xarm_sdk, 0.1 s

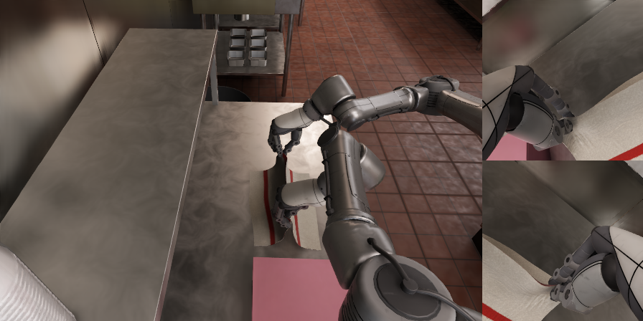R 528 -485 113, 9 0 -100, 100 3 9, 0, tips 17 40 134, 26 53 135, 8 54 136, -11 51 132. L 522 -255 113, 9 -3 -100, -100 -2 -9, 0, tips 19 -50 131, 26 -61 136, 2 -55 134, -11 -52 131. Camera 616 230 787, 3 -71 -71, -100 -4 0
right.set_servo_cartesian([527.5, -484.8, 112.5, 175.0, 0.1, 91.7])
right.set_gripper_position(0)
right.move_thumb(16.9, 40.4, 134.1)
right.move_index(26.0, 52.7, 135.3)
right.move_middle(7.6, 53.9, 136.0)
right.move_ring(-11.2, 51.5, 131.7)
left.set_servo_cartesian([521.6, -255.2, 112.5, -175.0, -1.7, -88.9])
left.set_gripper_position(0)
left.move_thumb(18.7, -49.8, 131.2)
left.move_index(25.8, -61.2, 135.8)
left.move_middle(2.4, -55.0, 133.8)
left.move_ring(-11.3, -51.7, 131.2)

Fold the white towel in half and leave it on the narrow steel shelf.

right.set_servo_cartesian([531.7, -483.2, 164.5, 171.0, -0.2, 90.7])
right.set_gripper_position(1)
right.move_thumb(23.9, 86.2, 107.1)
right.move_index(17.3, 26.7, 120.9)
right.move_middle(4.8, 38.1, 127.3)
right.move_ring(-11.2, 51.4, 131.7)
left.set_servo_cartesian([527.9, -253.9, 164.7, -171.1, -3.1, -90.1])
left.move_thumb(22.6, -84.0, 109.9)
left.move_index(19.8, -33.1, 121.7)
left.move_middle(5.5, -43.9, 128.3)
left.move_ring(-11.1, -52.5, 131.5)
